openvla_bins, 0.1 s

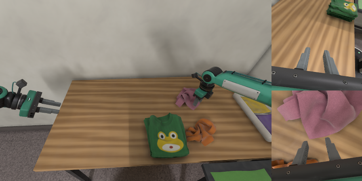R 376 70 787, -1 70 72, 80 -43 42, 41. L -368 81 603, 80 27 54, 23 70 -68, 32. Base. Head -3 46. Camera 1433, 0 -69 -72

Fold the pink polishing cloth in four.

128 132 134 128 126 126 94 128 128 128 128 128 128 74 128 128 128 128 128
